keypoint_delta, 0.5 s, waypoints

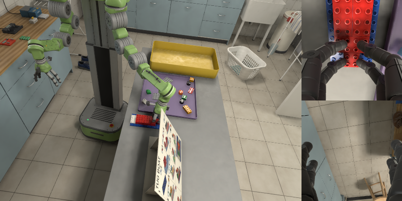R -608 937 1047, 0 100 0, 97 0 -24, 126, tips 18 -74 147, 18 74 147, -18 74 147, -18 -74 147. L 115 1002 823, -14 99 1, 9 0 100, 15, tips 18 16 147, 18 -15 147, -18 -17 147, -18 16 148. Base. Camera 1044, 6 71 70, 100 -8 0

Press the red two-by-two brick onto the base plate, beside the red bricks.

R500500500500500500500500500 L500499500504499547495499453t500523499i500477500m500486497r500515497 B500500500
